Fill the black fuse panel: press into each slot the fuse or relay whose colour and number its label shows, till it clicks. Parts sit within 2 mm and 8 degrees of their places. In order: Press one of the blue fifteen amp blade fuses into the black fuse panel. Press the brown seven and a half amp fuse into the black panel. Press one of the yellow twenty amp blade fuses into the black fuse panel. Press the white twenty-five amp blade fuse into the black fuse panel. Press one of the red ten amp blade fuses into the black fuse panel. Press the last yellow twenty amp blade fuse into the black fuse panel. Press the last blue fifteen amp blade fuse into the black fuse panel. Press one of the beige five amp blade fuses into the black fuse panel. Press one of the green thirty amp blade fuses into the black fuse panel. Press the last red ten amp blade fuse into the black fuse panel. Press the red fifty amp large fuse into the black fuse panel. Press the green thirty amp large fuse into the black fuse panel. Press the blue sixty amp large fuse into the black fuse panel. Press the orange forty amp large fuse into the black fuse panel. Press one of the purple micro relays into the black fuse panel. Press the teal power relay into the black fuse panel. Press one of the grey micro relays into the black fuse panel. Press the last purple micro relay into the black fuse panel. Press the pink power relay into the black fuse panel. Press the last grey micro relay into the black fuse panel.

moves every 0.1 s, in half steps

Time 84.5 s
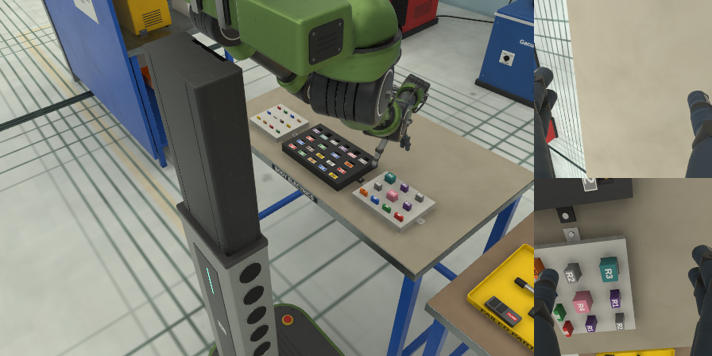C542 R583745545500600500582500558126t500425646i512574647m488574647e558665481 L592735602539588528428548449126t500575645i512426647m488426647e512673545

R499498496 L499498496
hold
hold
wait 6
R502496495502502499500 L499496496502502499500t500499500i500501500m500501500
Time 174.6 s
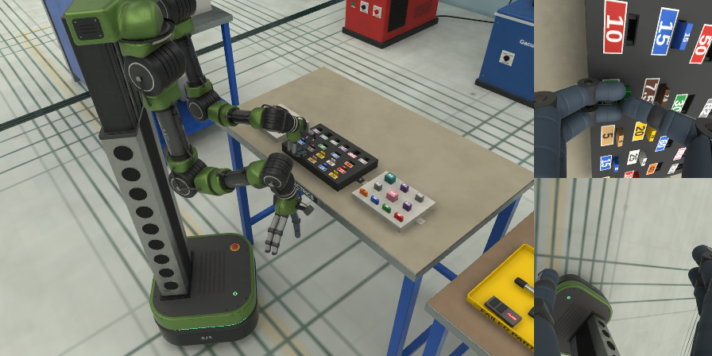C542 R491753462488589456447457427126t500425646i512574647m488574647e418729511 L513762577523597513577474559000t500509626i512493629m488493631e421728613

L495458513499500502500t500503500i500496500m500497500
L486450548497500503500t500505500i500495500m500495499
L473458588495500507500t500503500m500496500
L463478625495500509500t500503502i500495501m500495500
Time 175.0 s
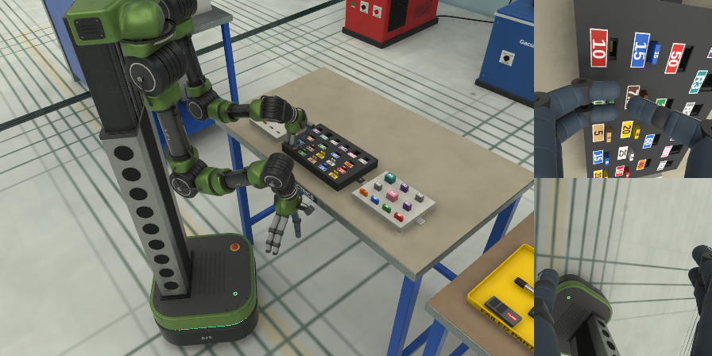C542 R491753462488589456447457427126t500425646i512574647m488574647e419729511 L511756584520597511577477559007t500512626i512489630m488489630e419728615

L459492643496500511500t500502503
L458500651495500513500t500503503m500497500
L458502651495500513500
L458504651493500512500
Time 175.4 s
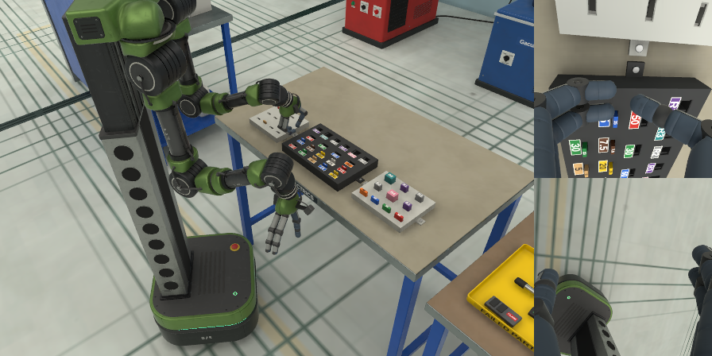C542 R491753462488589456447457427126t500425646i512574647m488574647e418729511 L505756604514599509579483560012t500515629i512486630m488485630e408729624

L456504650494500511500
L456504650494500511500
L456504650496500511500
L456504650
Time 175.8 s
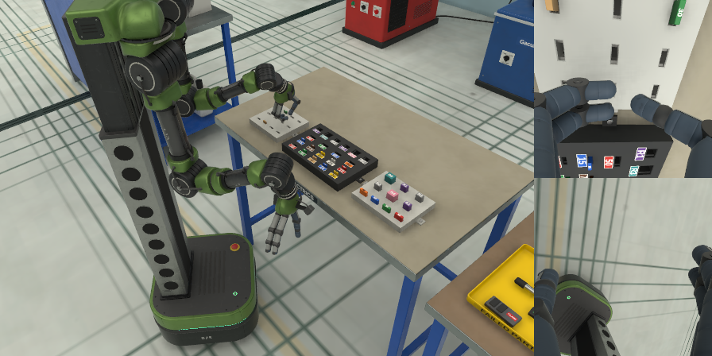C542 R491753462488589456447457427126t500425646i512574647m488574647e419729511 L498757630507600504580492560013t500516629i512486630m488485630e399729625

L456506650
L457510646
L460518634
L469532599
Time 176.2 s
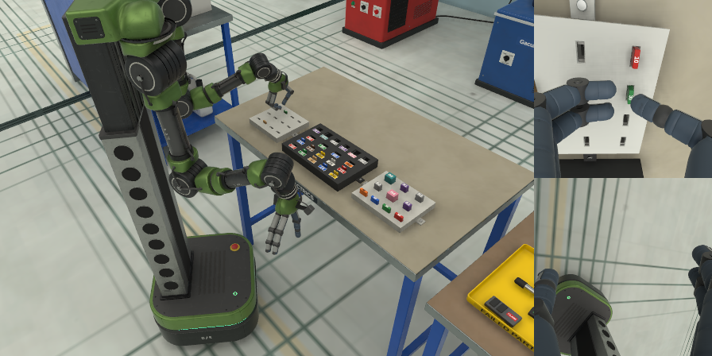C542 R491753462488589456447457427126t500425646i512574647m488574647e419729511 L492759652506600504580493560013t500516629i512486630m488485630e394728621

L479544561502500501500
L489538528
hold
hold
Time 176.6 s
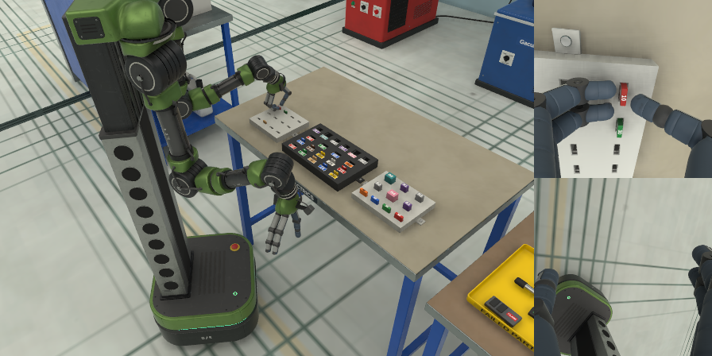C542 R491753462488589456447457427126t500425646i512574647m488574647e419729511 L491764658505600504580493560013t500516629i512486630m488485630e393728619

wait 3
L500500500
Lt500496500i500504500m500504500
L500500500i500505500m500505500
Lt500495500m500505500
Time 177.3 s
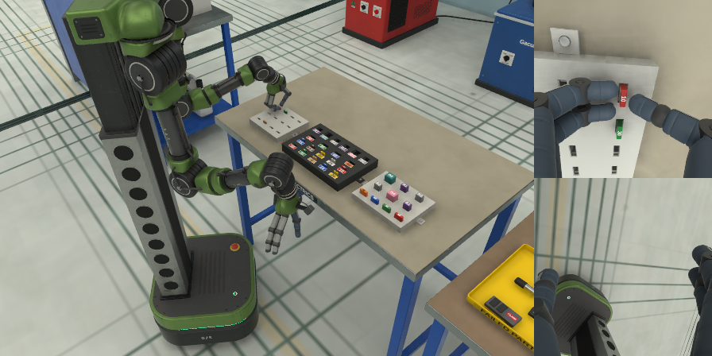C542 R491753462488589456447457427126t500425646i512574647m488574647e419729511 L491764658505600504580493560010t500514629i512487630m488487631e393728620

Lt500495500i500505500m500505500
Lt500496500i500505500m500505500
Lt500495500i500505500m500505500
Lt500500499i500500499m500500499
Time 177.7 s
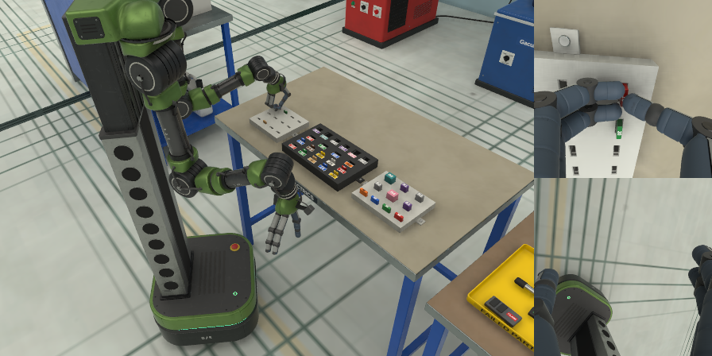C542 R491753462488589456447457427126t500425646i512574647m488574647e419729511 L491764658506600505580493560000t500508629i512493631m488493631e393728620

Lt500499499i500500499m500500499
Lm500500499
Lt500498499i500502499m500502499
L498496499i500502500
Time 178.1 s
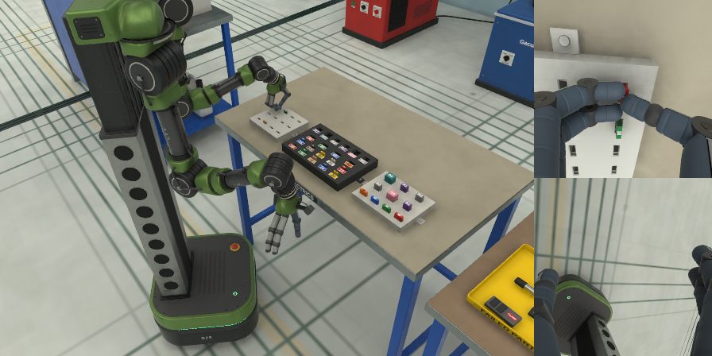C542 R491753462488589456447456427126t500425646i512574647m488574647e419729511 L491764658505600505580493560000t500507628i512493630m488493630e393728620

L498478499
L498456495
L503438475
L507434447
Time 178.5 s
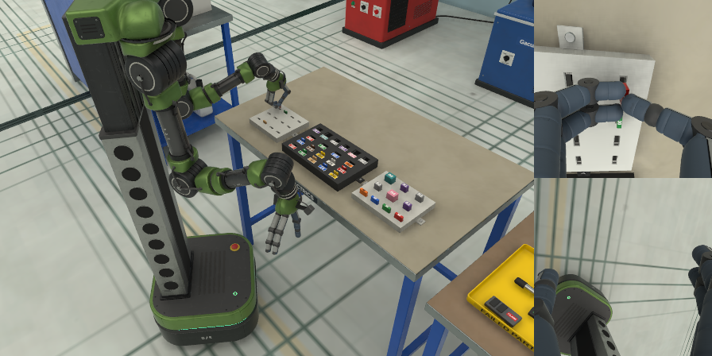C542 R491753462488589456447456427126t500425646i512574647m488574647e419729511 L491759657506600505580493560000t500508628i512493630m488493630e394728620

L516450408501500496500i500502499m500501500
L521470377505500491500
L527486356509500488500
L526496347509500486500
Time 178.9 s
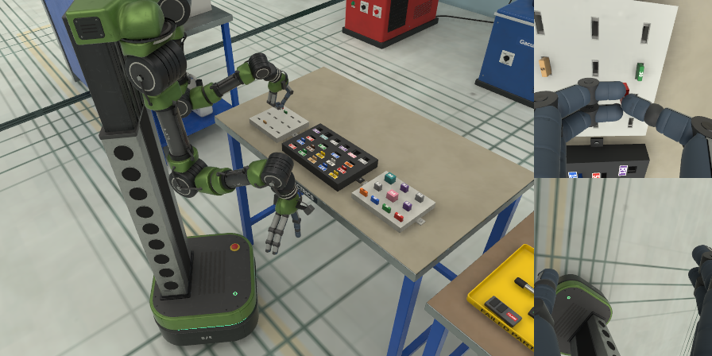C542 R491753462488589456447456427126t500425646i512574647m488574647e419729511 L494753641509599507579489560000t500508628i512494630m488493630e394728624

L527498345509500486500
L527500344508500486500
L529498344508500486500
L527498344508500486500
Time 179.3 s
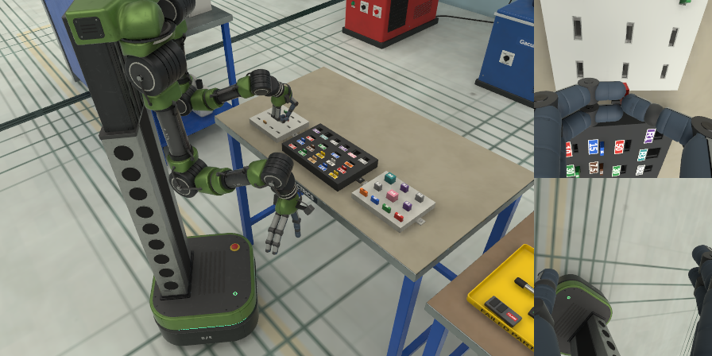C542 R491753462488589456447456427126t500425646i512574647m488574647e419729511 L499753617516598513578480559000t500508628i512494630m488493630e399729627

L527498344509502486500
L525502349509502486500
L520514379
L514528413502500494500
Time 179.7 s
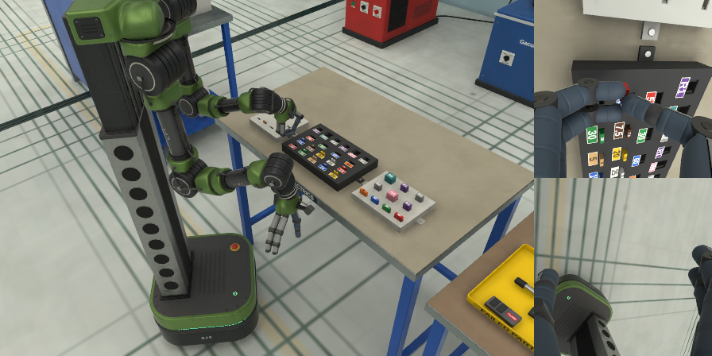C542 R491753462488589456447456427126t500425646i512574647m488574647e418729511 L503754594523596518577471557000t500508628i512494630m488493630e409729622

L505526453
L501518479
hold
hold
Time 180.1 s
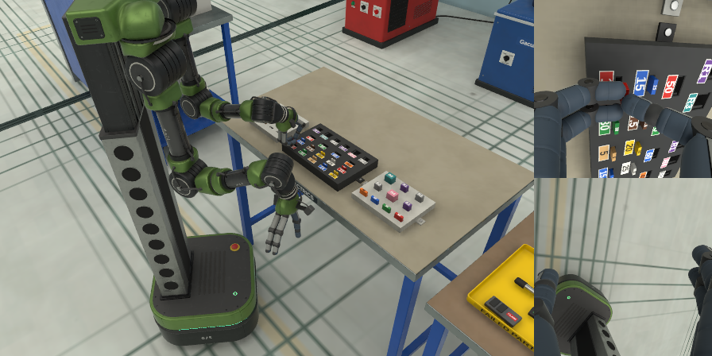C542 R491753462488589456447457427126t500425646i512574647m488574647e418729511 L504757588523596518576470557000t500508628i512494630m488493630e412729620

hold
L497500501497500503500
L496502500493500506500
L496508500
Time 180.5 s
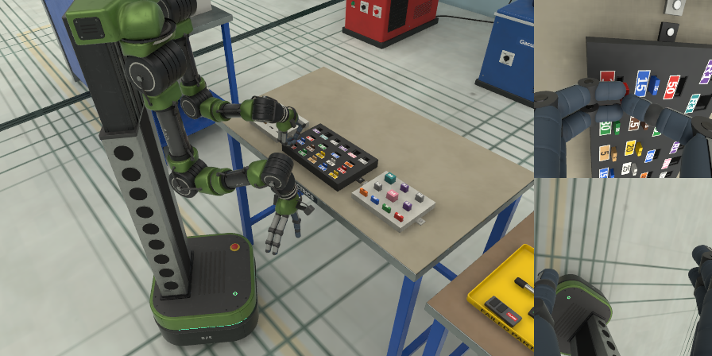C542 R491753462488589456447457427126t500425646i512574647m488574647e418729511 L504757588522596516577473558000t500508628i512494630m488493630e412729620

L497514501
L497522503
L496530505
L496536505
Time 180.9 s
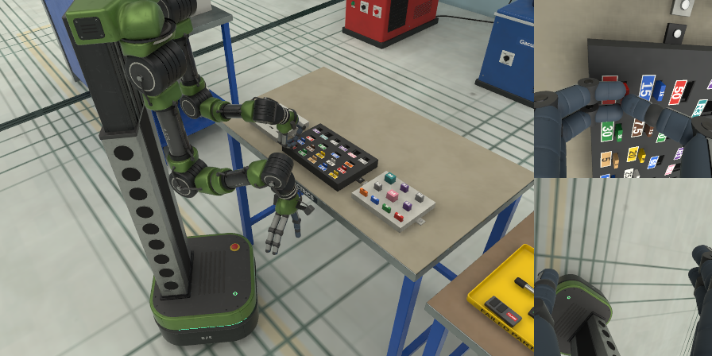C542 R491753462488589456447457427126t500425646i512574647m488574647e418729511 L504760588521597515577474558000t500508628i512493630m488493630e412729621

L494540504
L494544504
L494544504
L493544506
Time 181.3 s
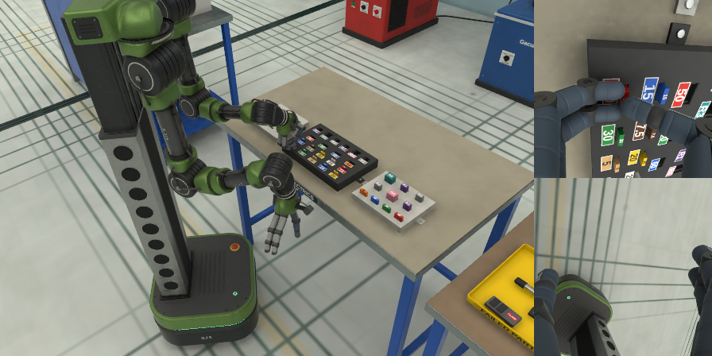C542 R491753462488589456447457427126t500425646i512574647m488574647e418729511 L504762588523596515577473558000t500508625i512493630m488493630e411729621

hold
hold
hold
L495520502i500501500
L497504501t500499501i500501500
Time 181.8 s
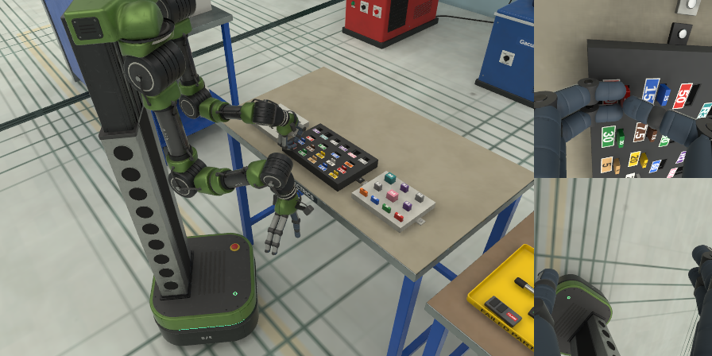C542 R491753462488589456447457427126t500425646i512574647m488574647e418729511 L504762588522597515577474558000t500509625i512494630m488493630e411729621

L497480501t500501500i500499500m500499500
L499454502499500504500t500502500i500497500m500497500
L499432502494500511500t500504500i500496500m500496500
L499422502487500518500t500505501i500493500m500493500
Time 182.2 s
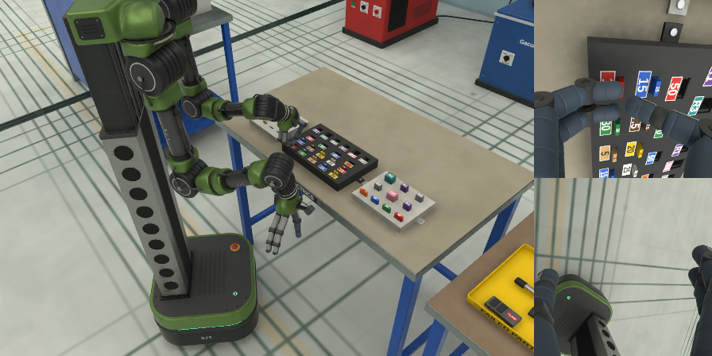C542 R491753462488589456447457427126t500425646i512574647m488574647e419729511 L504756588518597513578478558004t500511625i512491630m488491630e413729620

L499442502487500518500t500504503
Lt500503503
Lt500502503
Li500499500
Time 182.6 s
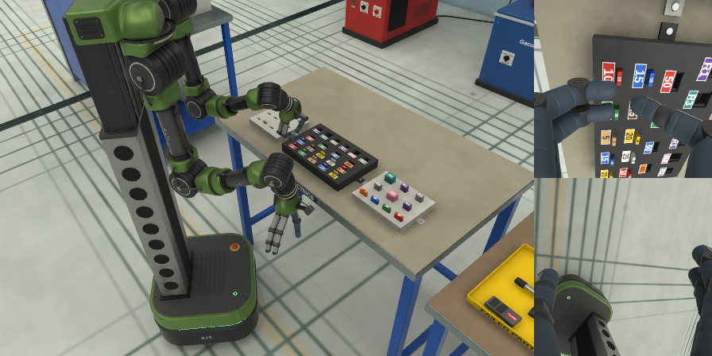C542 R491753462488589456447457427126t500425646i512574647m488574647e418729511 L504751588511599508579486559012t500515629i512486630m488486630e417729618

Lt500501501
Lm500499500
Li500499501m500499501
Lt500507507i500493507m500493507
Lt500526516i500475516m500475516
Lt500546517i500460517m500460517
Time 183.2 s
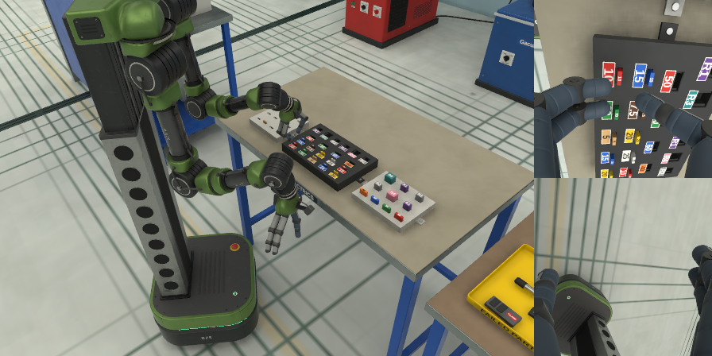C542 R491753462488589456447457427126t500425646i512574647m488574647e418729511 L504751588511599508579486559030t500525637i512477639m488477639e417729618

Lt500547509i500454509m500454509
hold
Lt500518497i500479497m500479497
Lt500508498i500490498m500490498
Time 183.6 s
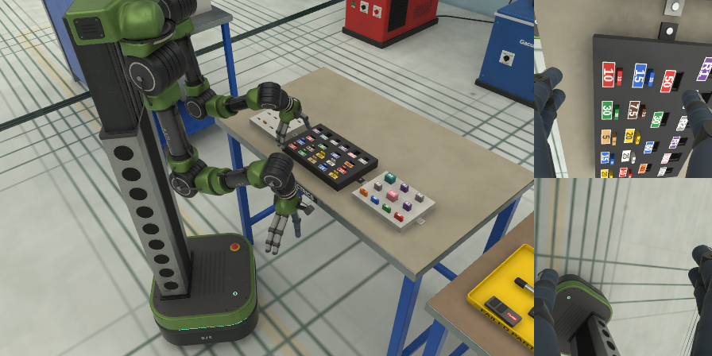C542 R491753462488589456447457427126t500425646i512574647m488574647e418729511 L504751588511599508579486559118t500569647i512434648m488434648e417729618

hold
L499498502t500496500i500504500m500504500
L509486504493494506500t500488500i500512500m500512500
L523474507489486513500t500488500i500511500m500511500
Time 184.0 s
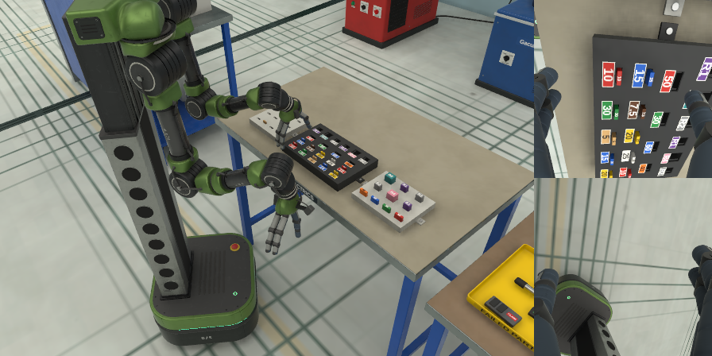C542 R491753462488589456447457427126t500425646i512574647m488574647e418729511 L504750588511599508579487560119t500569646i512433647m488433647e417728617

L541456511482482519500t500490499i500510499m500510499
L554444514481478523500t500489499i500510499m500510499
L554440514481478523500t500489500i500511500m500511500
L549448512481478521500t500488500i500512500m500512500
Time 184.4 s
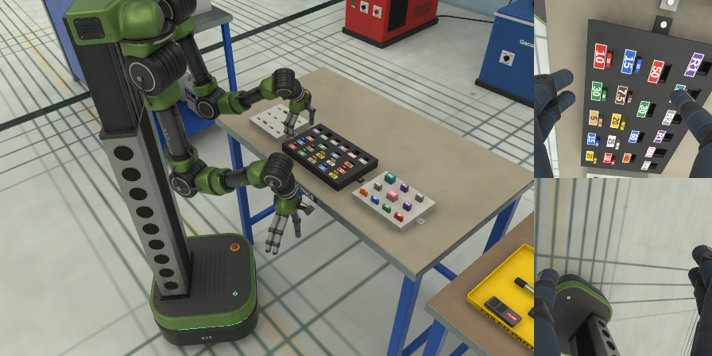C542 R491753462488589456447457427126t500425646i512574647m488574647e418729511 L511743589499600499573501569091t500555645i512446646m488446646e430726613

L531464509485484516500t500488500i500513500m500512500
Lt500488500i500512500m500512500
Lt500488500i500512500m500512500
Lt500488500i500512500m500512500
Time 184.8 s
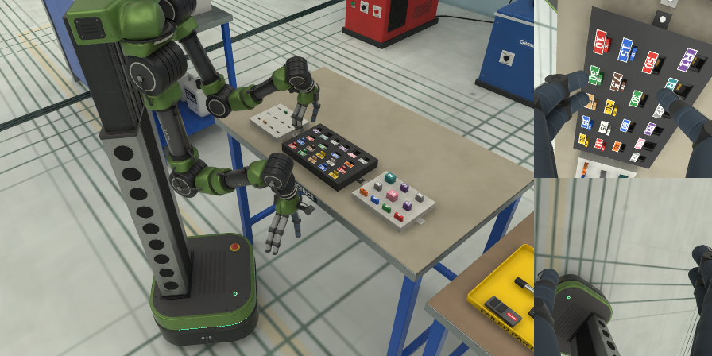C542 R491753462488589456447457427126t500425646i512574647m488574647e418729511 L515739590493599493568510573063t500540646i512461647m488460647e438723611

Lt500488500i500512500m500512500
Lt500488500i500512500m500512500
Lt500488500i500512500m500512500
Li500508500
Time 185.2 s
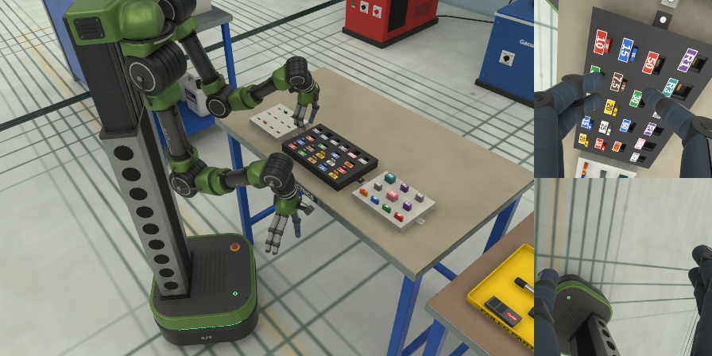C542 R491753462488589456447457427126t500425646i512574647m488574647e418729511 L515739590493599492567511573037t500528646i512473647m488473647e438723611

Lt500488496i500510497m500510497
Lt500496500i500505500m500505500 B502498499
Lt500486495i500511497m500511497 B509492494
Lt500502501i500499501m500499501 B520483488
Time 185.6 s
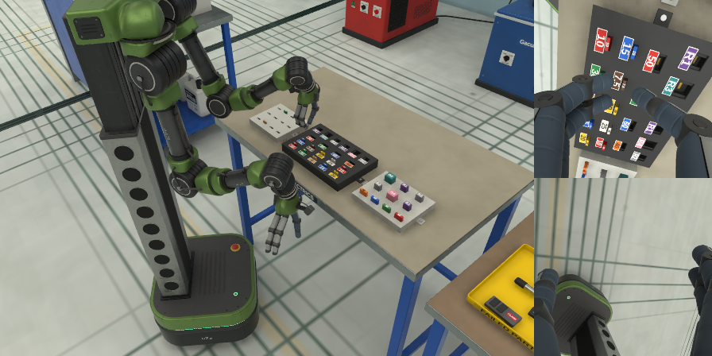C542 R491752461488589456447456427126t500425646i512574647m488574647e419729510 L516739589493599492568511573014t500515644i512484645m488484646e440723610

Lt500492497i500506498m500506498 B530473481
Lt500506503i500496502m500497502 B539465476
B544460472
B547458470
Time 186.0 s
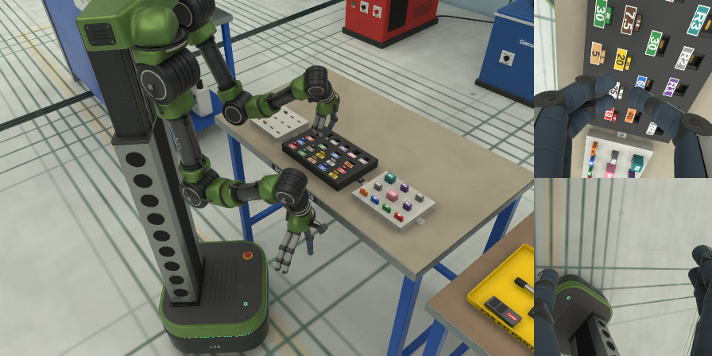C542 R500753441485589457442456431126t500425646i512574647m488574647e431729495 L534739567492599493572511568014t500516645i512484646m488484646e458723594

B546458470
Lm500499500 B543461472
B536467476
B528475481
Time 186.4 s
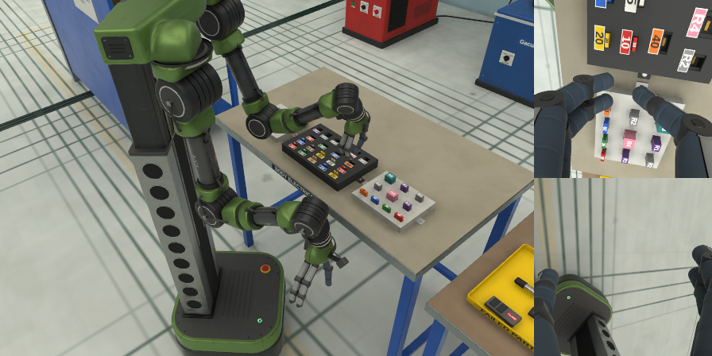C542 R509753416481589458437457436126t500425646i512574647m488574647e444729477 L552739539491599494578511562018t500518645i512483647m488483647e478723573

B518484488
B508493495
hold
hold
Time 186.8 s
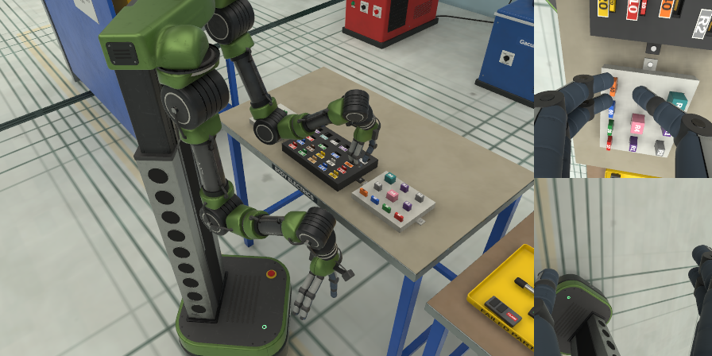C542 R510753410480589459436457437126t500425646i512574647m488574647e446729472 L556739532491599494579511560018t500518645i512483647m488483647e483723567

hold
hold
hold
hold
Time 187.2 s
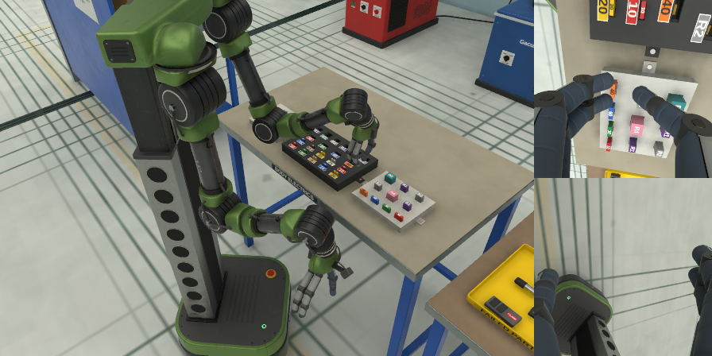C542 R510753411481589458436457437126t500425646i512574647m488574647e447729472 L556739533491599494579511560018t500518645i512483647m488483647e483723567

hold
hold
hold
hold
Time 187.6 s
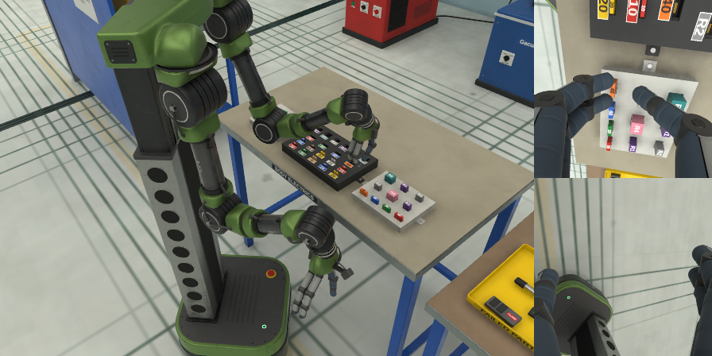C542 R510753411481589458435457437126t500425646i512574647m488574647e447729472 L556739533492599494579511560018t500518645i512483647m488483647e483723567

hold
hold
L509506483
L522514461
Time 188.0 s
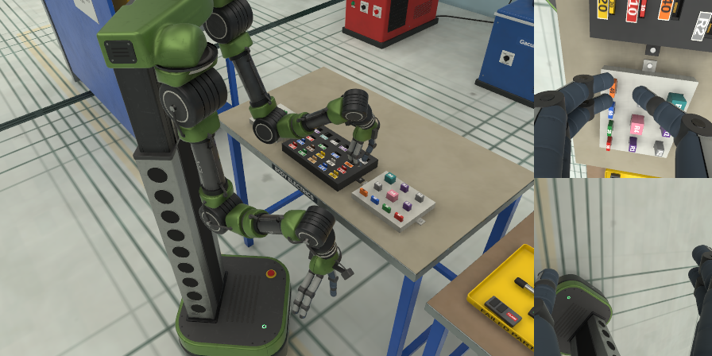C542 R510753410481589458436457437126t500425646i512574647m488574647e447729472 L556739532491599494579511560018t500518645i512483647m488483647e484723567

L540524428
L555534403
L566540386
L570544377
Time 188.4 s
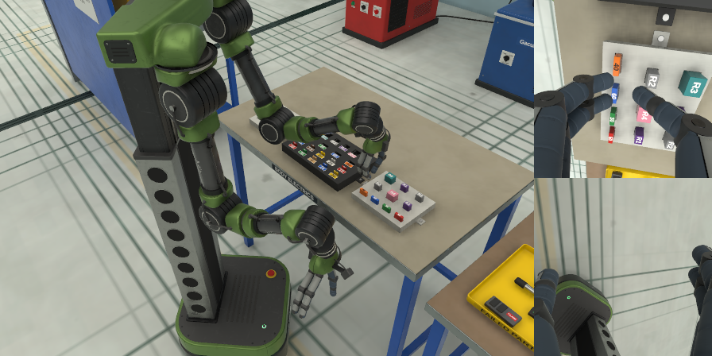C542 R510753411481589458435457437126t500425646i512574647m488574647e447729472 L562743522491599494579511560018t500518645i512483647m488483647e490719559

L573544375
L573544375498502498500
L569548383
L561552394
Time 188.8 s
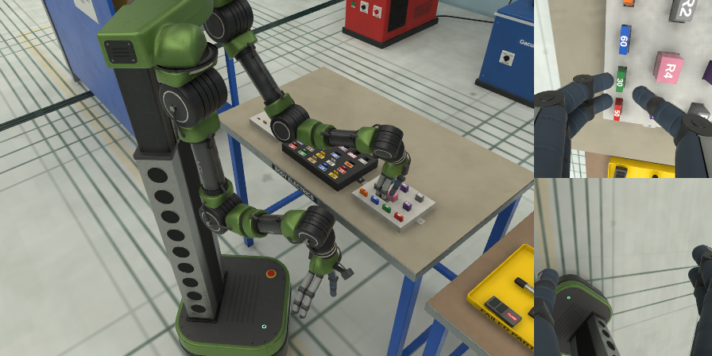C542 R510753410481589458436457437126t500425646i512574647m488574647e447729472 L575751500491599495579511560018t500518645i512483647m488483647e501709547

L543558423
L525558454
L510544481
hold
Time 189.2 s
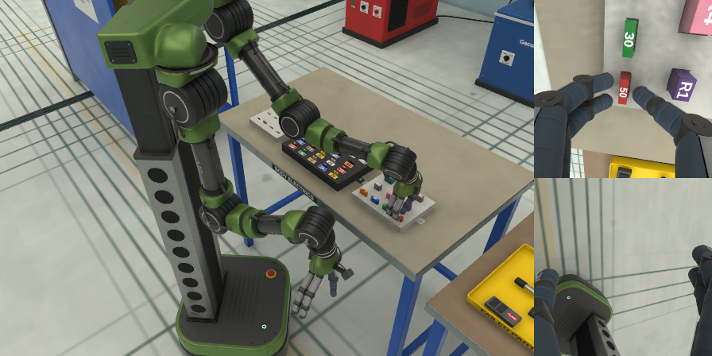C542 R510753410481589459436457437126t500425646i512574647m488574647e447729472 L581760490491599494580510560018t500518645i512483647m488483647e506700540

hold
hold
hold
hold
hold
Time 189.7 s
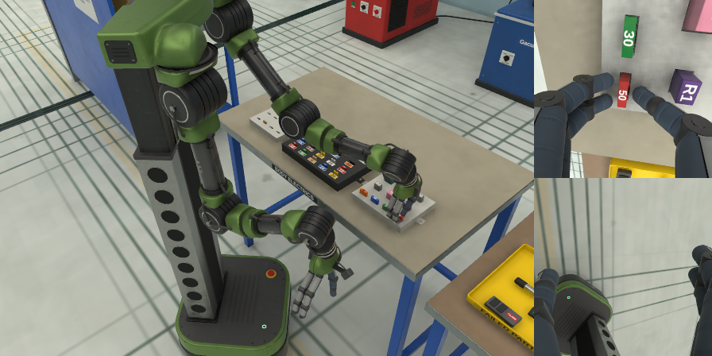C542 R510753410481589459436457437126t500425646i512574647m488574647e447729472 L581761490492599494580510560018t500518645i512483647m488483647e506700540

L499500504t500496500i500504500m500504500
Lt500495500i500505500m500505500
Lt500495500i500505500m500505500
Lt500495500i500505500m500505500
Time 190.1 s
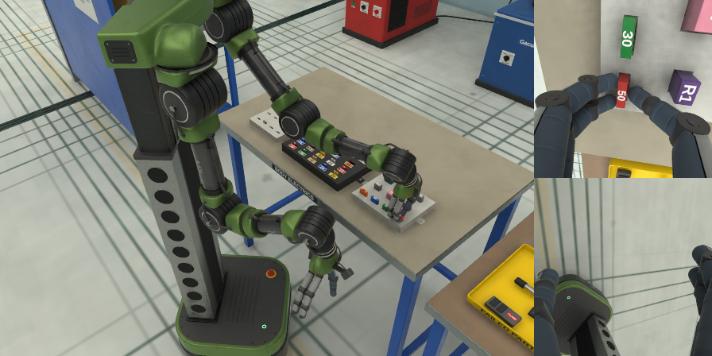C542 R510753411481589458436457437126t500425646i512574647m488574647e447729472 L581761490492599494580510560009t500513645i512487647m488487647e507700540

Lt500495500i500505500m500505500
Lt500499500i500506500m500505500
Lt500492496i500507497m500507497
Lt500476486i500519490m500519490
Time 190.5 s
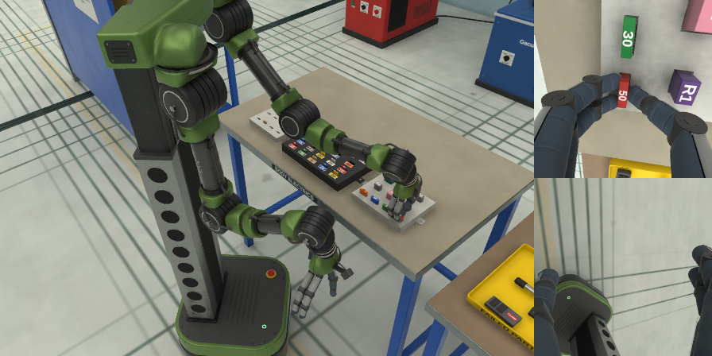C542 R510753410481589458435457437126t500425646i512574647m488574647e447729472 L581761490492599494580510560004t500511645i512490647m488490647e507700540

Lt500463473i500529482m500529482
Lt500462470i500532480m500532480
L498494502t500463472
L497476504t500464473i500532480
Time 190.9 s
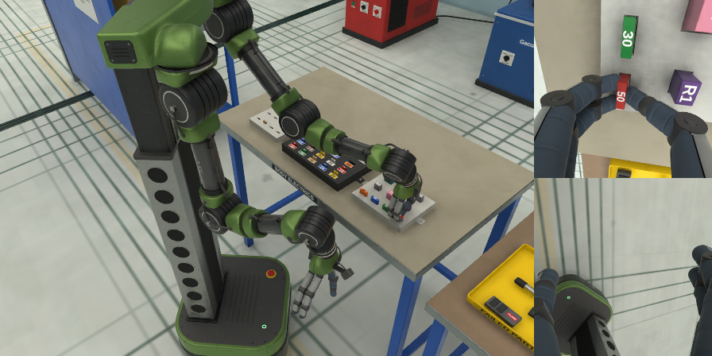C542 R510753410481589458436457437126t500425646i512574647m488574647e447729472 L581761490492599494580510560001t500509643i512490646m488490646e507700540

L497456506
L491432513
L485420528
L466432561500500502500
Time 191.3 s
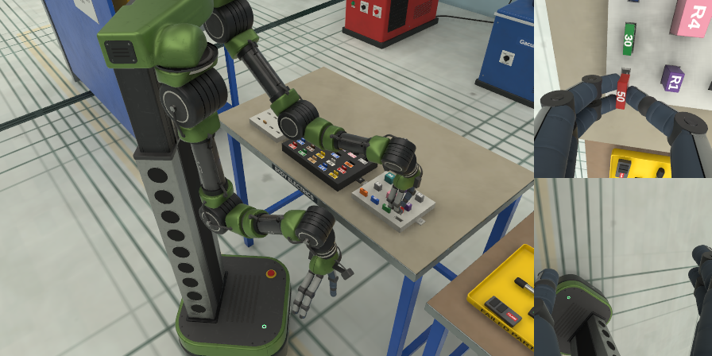C542 R510753410481589459436457437126t500425646i512574647m488574647e447729472 L580752492492599494580510560001t500509643i512490646m488490646e506702541

L449456594497500504500
L434478622497500506500
L426490634497500507500
L424496640497500507500
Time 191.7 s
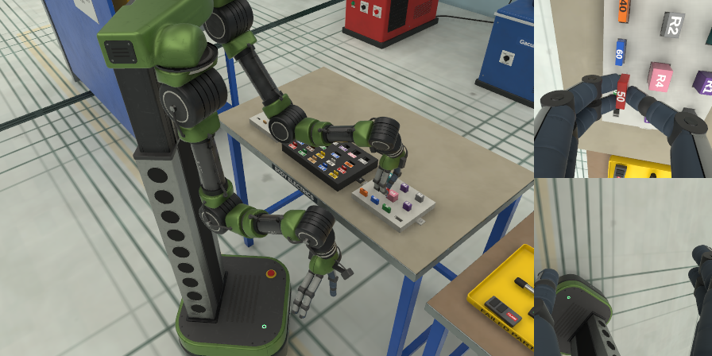C542 R510753411481589459436457437126t500425646i512574647m488574647e447729472 L571748509490599492579513559001t500509643i512490646m488490646e498713552

L422498640
L422500640497500504500
L423500638
L422500640500500502500t500465474i500533479m500533479
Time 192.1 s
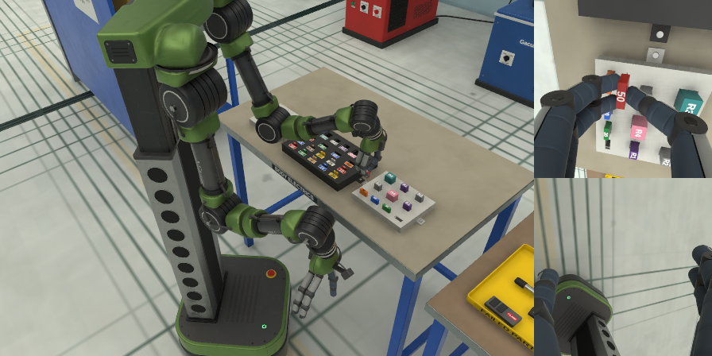C542 R510753410481589459435457437126t500425646i512574647m488574647e447729472 L559748531488599490579516559001t500509643i512490646m488490646e486722566

L422498640
L422498640
L423498638
L425500638
